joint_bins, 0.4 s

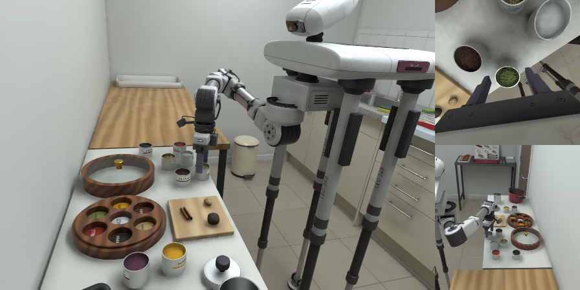R joints 81 106 -73 142 -67 87 -86, 520 -26 52, 0 0 -100, -52 -86 0, 74. Torso joints 566. Base. Camera 827 805 485, -37 -85 -38, -93 37 7

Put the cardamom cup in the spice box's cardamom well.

127 126 121 131 122 125 130 148 128 128 128 128
